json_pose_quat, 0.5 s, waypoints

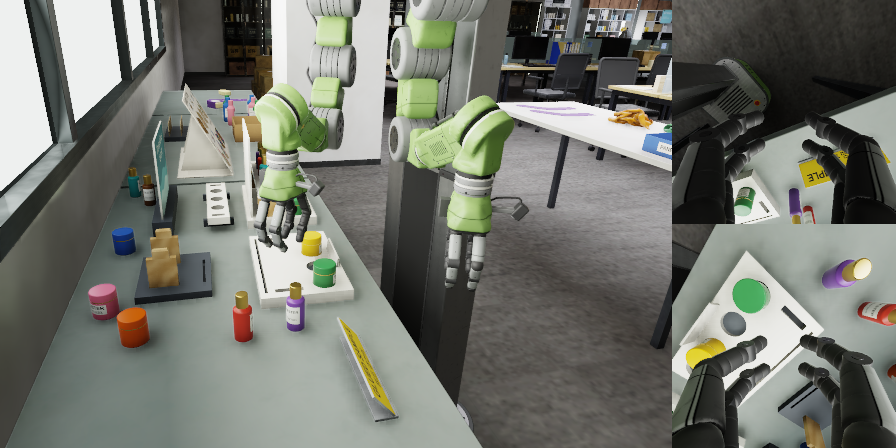R 350 98 122, 0 0 -100, 88 48 0, 35, tips 19 -26 146, 18 26 146, -18 25 146, -18 -25 146. L 144 376 130, 0 0 -100, 65 76 0, 45, tips 18 31 146, 18 -30 146, -18 -30 147, -18 31 146. Base. Camera 708 912 536, -46 -79 -39, -87 49 3
{"right": {"position": [0.350, 0.098, 0.122], "rotation": [0.001, -0.511, -0.859, 0.000], "gripper": 0.035, "thumb": [0.019, -0.026, 0.146], "index": [0.018, 0.026, 0.146], "middle": [-0.018, 0.025, 0.146], "ring": [-0.018, -0.025, 0.146]}, "left": {"position": [0.144, 0.376, 0.130], "rotation": [0.000, 0.345, 0.938, 0.000], "gripper": 0.045, "thumb": [0.018, 0.031, 0.146], "index": [0.018, -0.030, 0.146], "middle": [-0.018, -0.030, 0.147], "ring": [-0.018, 0.031, 0.146]}, "base": [0.000, 0.000, 0.000]}

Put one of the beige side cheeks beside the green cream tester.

{"right": {"position": [0.465, 0.038, 0.125], "rotation": [0.000, -0.292, -0.957, 0.002], "gripper": 0.027, "thumb": [0.019, -0.021, 0.146], "index": [0.018, 0.020, 0.146], "middle": [-0.018, 0.019, 0.146], "ring": [-0.018, -0.019, 0.146]}, "left": {"rotation": [0.000, 0.345, 0.938, 0.001], "index": [0.018, -0.031, 0.146]}}
